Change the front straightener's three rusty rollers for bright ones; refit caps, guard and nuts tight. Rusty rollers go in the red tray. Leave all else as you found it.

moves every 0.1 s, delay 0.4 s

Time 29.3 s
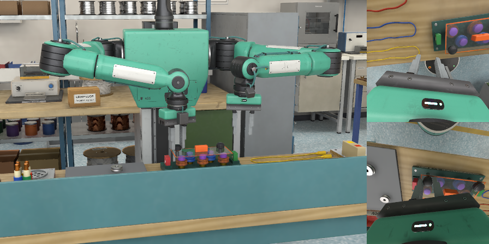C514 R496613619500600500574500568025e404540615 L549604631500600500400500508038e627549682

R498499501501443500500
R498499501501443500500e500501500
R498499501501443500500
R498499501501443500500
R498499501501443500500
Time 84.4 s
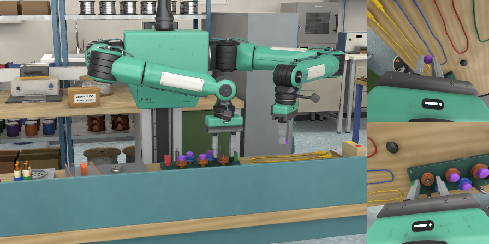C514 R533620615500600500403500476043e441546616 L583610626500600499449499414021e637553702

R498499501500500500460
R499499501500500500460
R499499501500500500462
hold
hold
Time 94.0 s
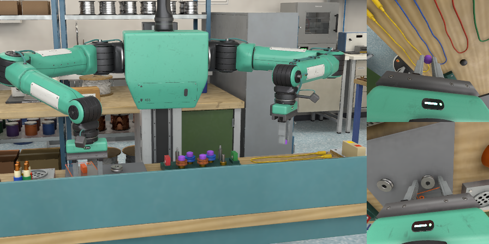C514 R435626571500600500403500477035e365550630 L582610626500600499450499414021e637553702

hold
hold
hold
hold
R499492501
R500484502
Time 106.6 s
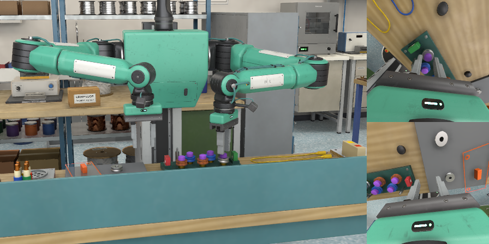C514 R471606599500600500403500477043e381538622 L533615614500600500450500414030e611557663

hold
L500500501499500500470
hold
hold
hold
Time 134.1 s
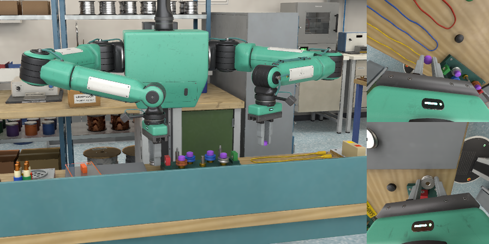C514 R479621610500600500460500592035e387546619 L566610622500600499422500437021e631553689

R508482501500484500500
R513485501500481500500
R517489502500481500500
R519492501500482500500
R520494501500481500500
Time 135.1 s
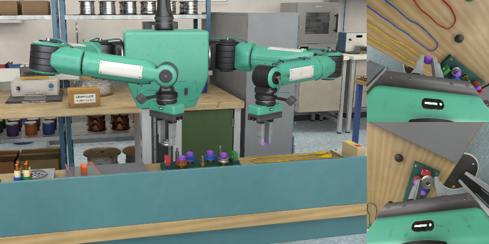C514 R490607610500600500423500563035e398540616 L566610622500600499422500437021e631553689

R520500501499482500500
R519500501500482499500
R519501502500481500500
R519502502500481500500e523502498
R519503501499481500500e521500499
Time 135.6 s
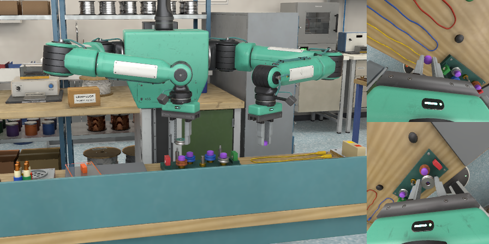C514 R501606611500600500406500534035e408540615 L566610622500600499422500437021e631553689

R518505501500481499500
R517508501500481499500
R513510501500481500500
R509514501500483500500
R504511501500489500500
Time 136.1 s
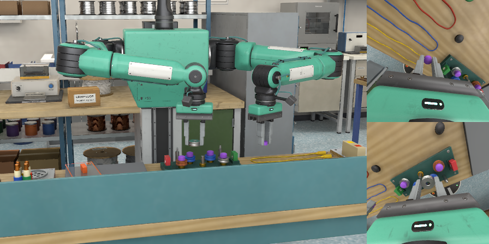C514 R512609611500600500400500500035e419542614 L566610622500600499422500437021e631553689

R500506501
R499502501
hold
R499499501
hold
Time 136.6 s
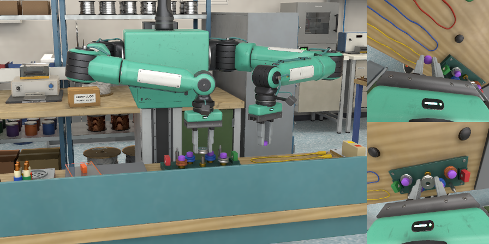C514 R517614611500600500403500476035e424545614 L566610622500600499422500437021e631553689

hold
R499501500
R499504500
R499507501
R499509501
R498511501
R498513501
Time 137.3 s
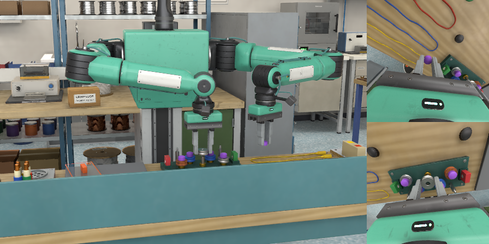C514 R517615611500600500403500477035e424546614 L566610622500600499422500437021e631553689

R499509501
R499505501
R499502501
hold
hold
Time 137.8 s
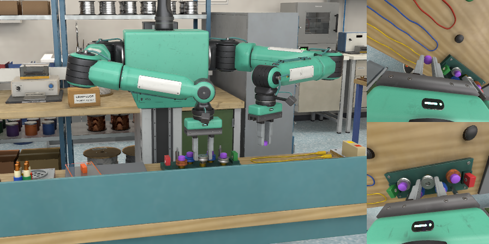C514 R516621611500600500403500476035e424549614 L566610622500600499422500437021e631553689

R499499501500500500510
R499499501500500500509
hold
hold
R499498501
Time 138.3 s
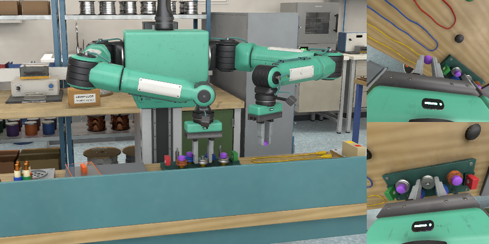C514 R517622611500600500403500477035e424550614 L566610622500600499422500437021e631553689

R499493501
R498485501 L498499501
R495474500 L492499500
R489467499 L484499498
R474469495 L471499494
R459476491 L459499491
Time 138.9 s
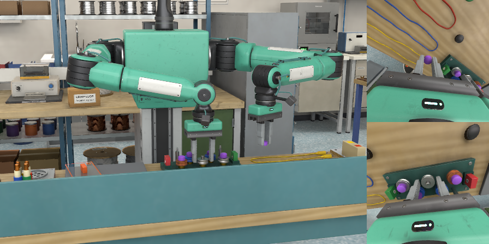C514 R517619611500600500403500476044e424548614 L566610622500600499422500437021e631553689

R448486488 L451499489
R446494489 L447499489e469501460
R446498489500500500500 L446500489e467500461
R447499489 L447500489
R446499489e452499514 L448500489
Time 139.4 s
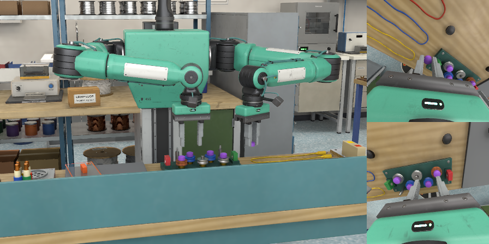C514 R502607607500600500403500477044e408542615 L550610618500600500422500437021e623554676

R447499488e454498516 L451502490
R447499488e458501517 L460505492
R451500490e460503518 L472508495
R460499492e468502516 L487507498
R470499494e478501512 L497506500
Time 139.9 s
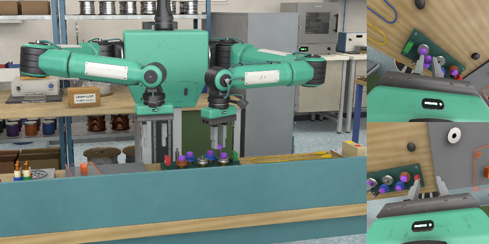C514 R474606600500600500403500477044e383541621 L523611612501600500422500437021e604555657

R483499497
R492499499
R497499500
R499499500
hold
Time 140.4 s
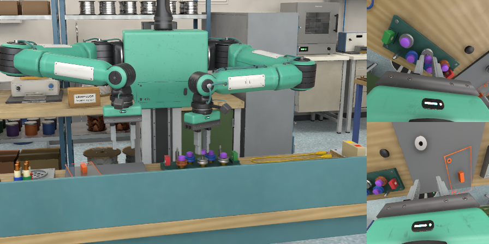C514 R455606596500600500403500477044e367541628 L516614610500600499422500437021e598557653

hold
hold
hold
R501499501
R502499501 L501500501
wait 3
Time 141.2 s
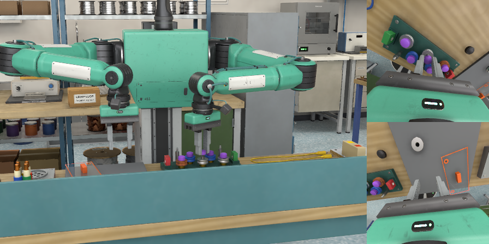C514 R454606595500600500403500477044e367541629 L516614610500600499422500437021e598557653

L501502502
L501506502
L500508501
L500507501
hold
hold
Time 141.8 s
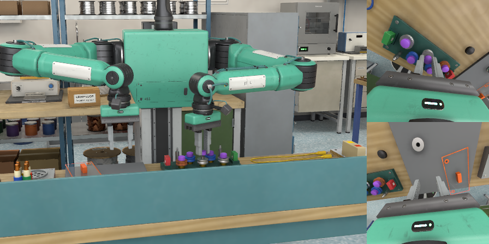C514 R455606595500600500403500477044e367541628 L516615610500600499422500437021e599558653

L500500501500500500510
L500500501500500500507
hold
hold
L500498501
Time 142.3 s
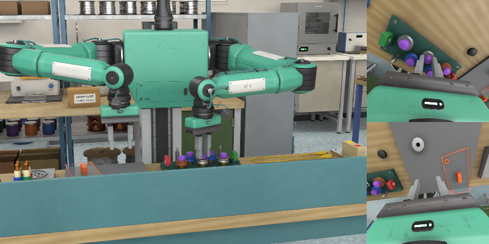C514 R455606595500600500403500477044e367541628 L516618610500600499422500437021e599559653

L500494501
L500489502
L500488502
L501491501
hold
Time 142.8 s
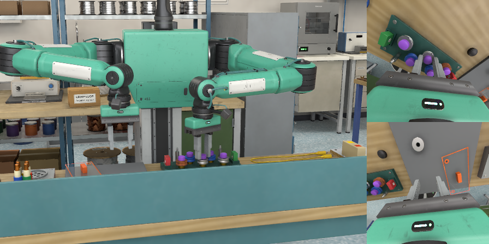C514 R455606595500600500403500477044e367541628 L516617610500600499422500437028e598559653

hold
L500499501500500500472
hold
hold
hold
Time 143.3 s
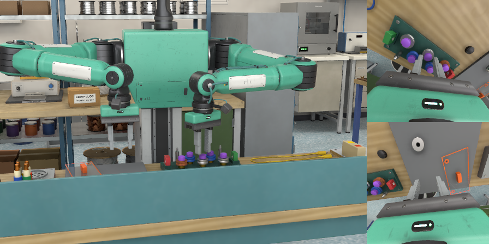C514 R455606595500600500403500477044e367541628 L516614610500600499422500437028e599557653

hold
L500501501
L500504501
L500507501
L501508501
L501510501
L501513501
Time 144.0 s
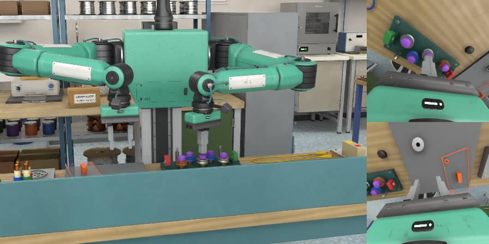C514 R455606595500600500403500477044e367541628 L516614610500600499422500437000e599557653

L501515501
L501516502
hold
hold
L501511502
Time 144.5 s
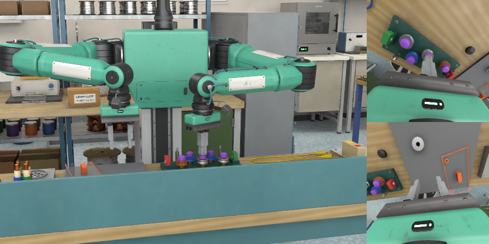C514 R454606596500600500403500477044e368541628 L516615610500600499422499437000e599558653

L501505502
L501501502
L501497502500500500530
L501496502
hold
L500498501
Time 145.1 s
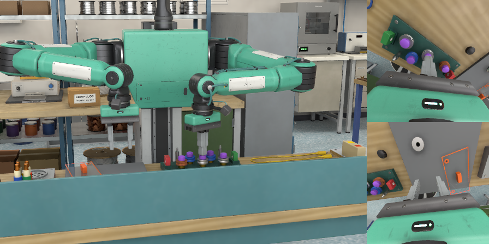C514 R455607595500600500403500477044e368542628 L516615610500600499422500437000e598558653

L500500501
L500504501e499499499
L500509501
L500508501
L500505501
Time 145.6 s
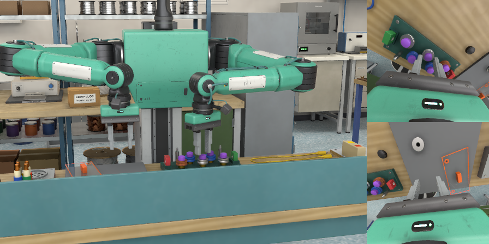C514 R455606595500600500403500477044e367541628 L516614610500600499422500437030e599558653

hold
L501500501
L501500501500500500470
hold
hold
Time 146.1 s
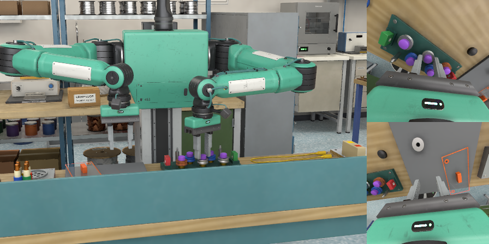C514 R455606595500600500403500477044e367542628 L516618610500600499422500437030e599559653

hold
hold
L500498501
L500497501
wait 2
L500496502500500500513
R500499502
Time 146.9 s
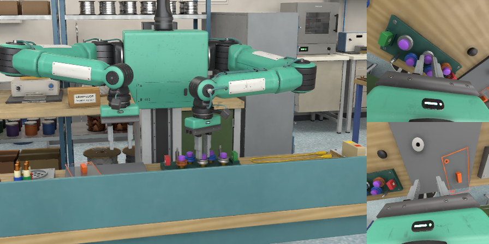C514 R455606595500600500403500477044e367542628 L516618610501600499422500437021e598559653

L500497501
hold
L501497501
L501491501
L493486499499504500500
L478486497500512500500
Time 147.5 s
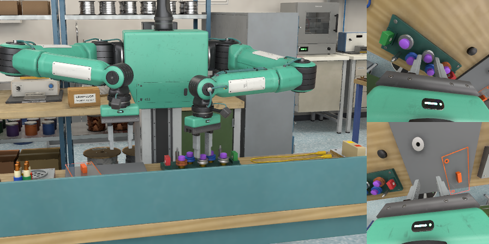C514 R455606596500600500403500477044e367542628 L516617610501600499422500437034e598558653

L466491494500518500500
L461499492500520500500
L468507493500518500500
L482513498500513500500e482506492
L495513500500508501500e494506498
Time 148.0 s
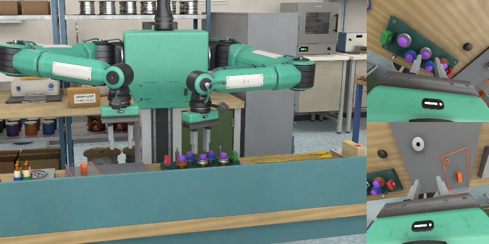C514 R455606596500600500403500477044e367542628 L511612609500600499416500446034e592556649

L501510502e499504500
L502506501499501500500
hold
hold
hold
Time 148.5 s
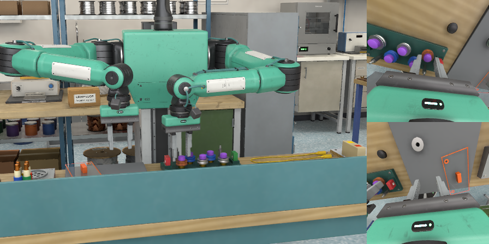C514 R454606595500600500403500477044e367541628 L499616606500600500405500467034e584558645

L501499501500500500466
hold
L500499501
hold
hold
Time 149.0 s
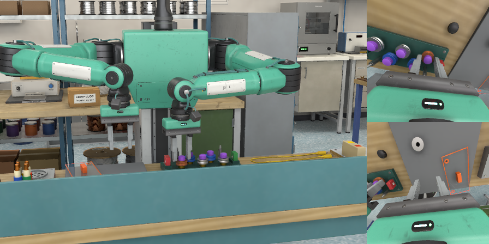C514 R454606595500600500403500477044e367542628 L500618606501600499405500468033e584558645

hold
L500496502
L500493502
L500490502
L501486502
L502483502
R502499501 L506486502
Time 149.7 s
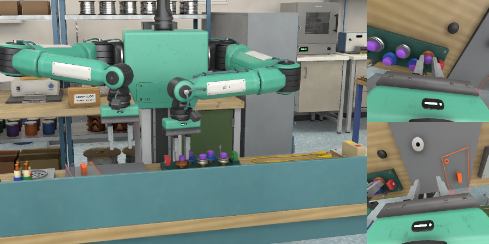C514 R455607595500600500403500477044e367542628 L500618606501600499405501468021e584558645

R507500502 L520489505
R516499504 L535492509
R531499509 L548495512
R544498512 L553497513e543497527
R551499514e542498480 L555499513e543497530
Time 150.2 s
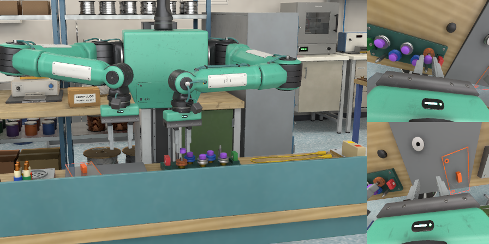C514 R455606595500600500403500477044e368542628 L503611607501600499405500468022e587555646

R553499514e546497481 L554499513e542499533
R555500514 L553500514e539501535
R554503514 L551500513e534499534
R549509513 L542499511
R541516512 L531498508
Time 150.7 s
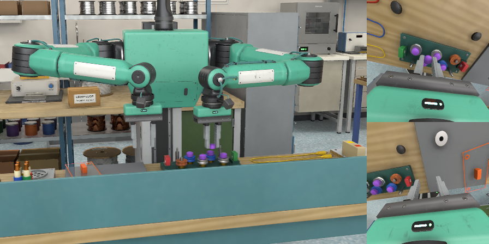C514 R474606600500600500403500477044e381541622 L526610612500600499405500468021e605554657

R525521507 L518498505
R510523503 L509499503
R500522501
R498519501
R498514501 L499499501
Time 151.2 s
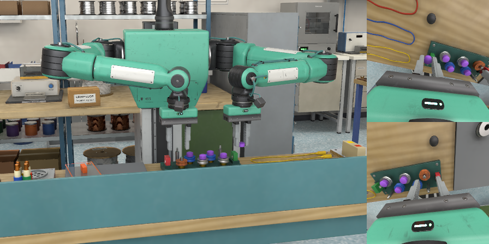C514 R500612607499600500403499477044e407544615 L549610618500600499405500468021e622553675

R499507501
R499503501
R499500501
hold
R499499501500500500460
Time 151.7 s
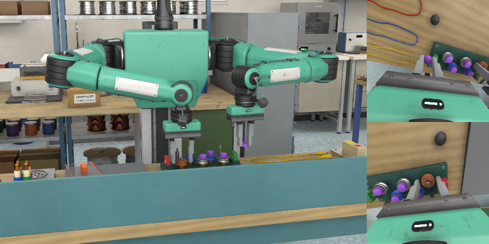C514 R500621607500600500403500477044e408549614 L550610618500600499405500468021e623553676

R499499501500500500460
R500499501500500500465
hold
hold
hold
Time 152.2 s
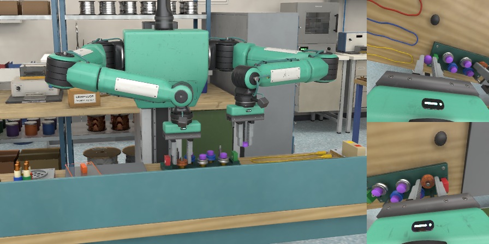C514 R500622607500600500403500477035e408549614 L550610618500600499405500468021e623553676

hold
hold
L498499500
hold
L499499501
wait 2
R500494501
R500488501
R500482501
R499477500
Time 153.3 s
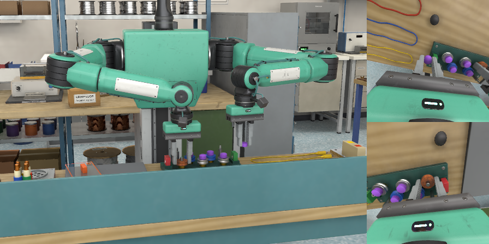C514 R500622607500600500403500477035e408549614 L549610618500600499405500468021e623553676

R497471496
R494469489
R488475474
R482483460
R477491452
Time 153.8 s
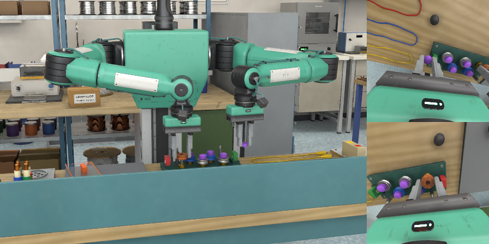C514 R500613607500600500403500477035e407545614 L550610618500600499405500468021e623553676

R476496450
R477498451499501499500e495501501
R477499451e499503500
R476498450e504502499
R476499450
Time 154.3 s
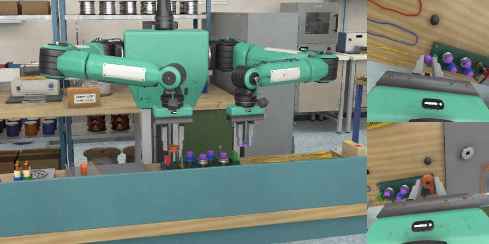C514 R491606586500600501403500477035e403542615 L549610618500600499405500468021e623553676

R477499449
R478500450
R478504451
R478510454499501501500
R482522462
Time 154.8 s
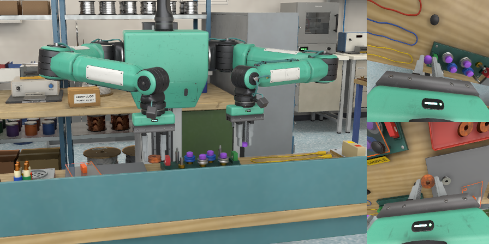C514 R480606559501600500403501477035e404543615 L549610618501600499405500468021e623554676

R488532473
R494535487
R498531497
R499524502
R500518502
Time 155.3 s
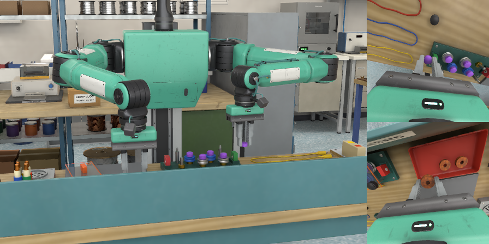C514 R471614537500600500402500478035e416550614 L549610618501600499405500468021e623554676

R500512502
R500507502
hold
hold
hold
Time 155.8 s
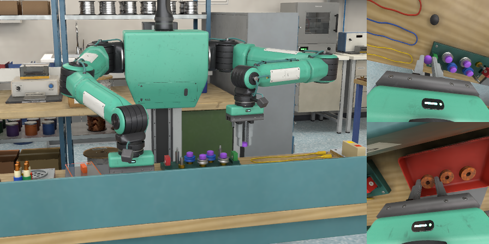C514 R470627536500600500402500478035e419557614 L549610618500600499405500468021e623554676

R499501502500500500510
R499501501500500500508
hold
hold
R500495502
R499488502
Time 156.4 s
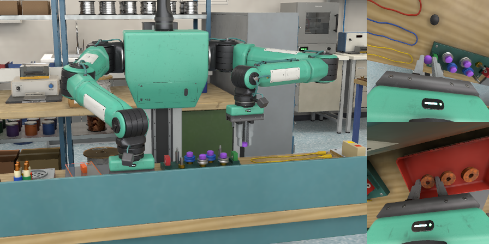C514 R470628536500600500402500478043e420558614 L549610618500600499405500468021e623554676

R499478503
R499468504
R497467516500500499511
R493474534
R489485550500499500500
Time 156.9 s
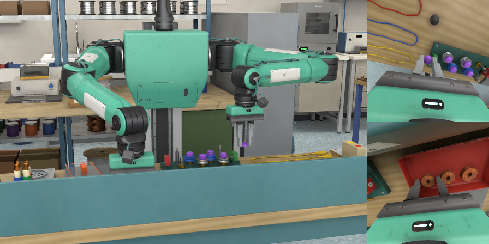C514 R470624536500600500402500478043e418555614 L549610618500600499405500468021e623554676

R489492557
R490500558e456492511
R490505557e462496511
R492511548
R494516534
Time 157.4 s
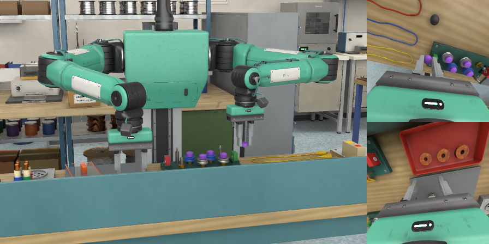C514 R467613554500600499403500477054e397547616 L549610618500600499405500468021e623554676

R496518520501499500500
R498513509
R500506503
hold
hold
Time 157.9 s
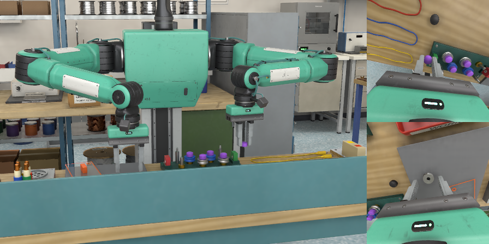C514 R463618574500600499403500477054e382548621 L549610618501600499405500468021e623554676

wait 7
R499499501
hold
hold
R499499501
hold
R499500501
R500504501
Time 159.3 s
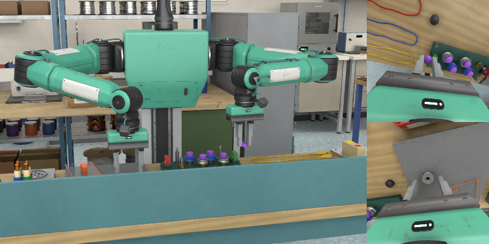C514 R463620575500600500403500476054e382549621 L549610618501600499405500468021e623554676

R500508501
R500512501
R499512501
R499509501
R499505501
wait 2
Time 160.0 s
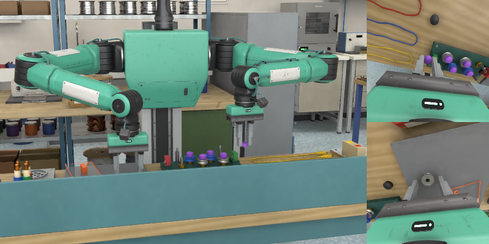C514 R463624575500600500403500476054e383551621 L549610618501600499405500468021e623554676

R500499500500500500460
R500499500500500500460
R500499501500500500460
R499499502500500500490
R499499501500500500490
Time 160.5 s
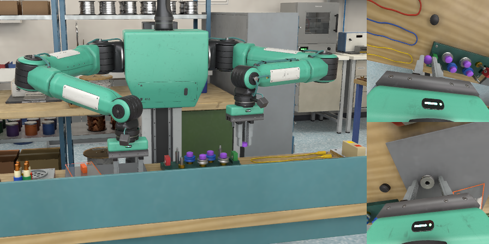C514 R463626575500600500403500476053e383552621 L549610618501600499405500468021e623554676

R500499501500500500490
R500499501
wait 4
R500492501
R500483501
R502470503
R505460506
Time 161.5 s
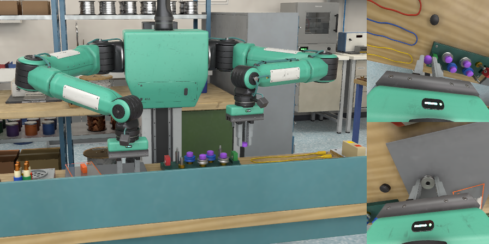C514 R463626575500600500403500476035e383552620 L549610618501600499405500468021e623554676

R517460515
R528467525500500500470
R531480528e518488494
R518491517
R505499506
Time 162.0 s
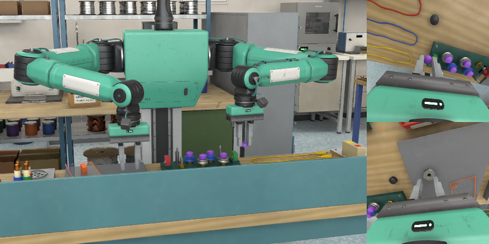C514 R466612577500600499403500476025e383545621 L549610618501600499405500468021e623554676

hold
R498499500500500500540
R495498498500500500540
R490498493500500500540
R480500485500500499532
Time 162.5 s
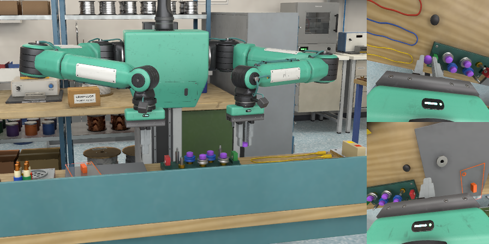C514 R474607584500600500403500476000e387542619 L549610618500600499405500468021e623554676

R474505480
R476518481500500500500
R482529486
R491530494
R497522499
